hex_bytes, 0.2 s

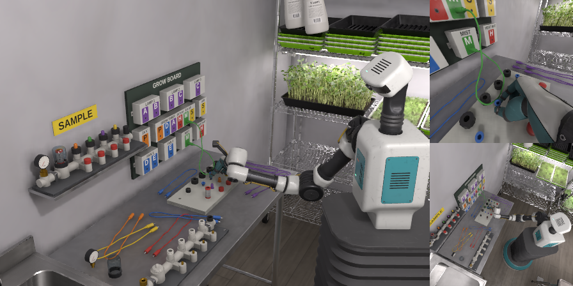R -10 930 1777, -60 79 16, 25 0 97, 0, tips 15 36 125, 16 58 126, 7 44 68, -10 41 61, -21 40 55. Base. Camera 975, 0 40 92, 100 0 0

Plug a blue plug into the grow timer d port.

7DF7FA822800800800FFF800800800800800800800800800800800800800800800800800800
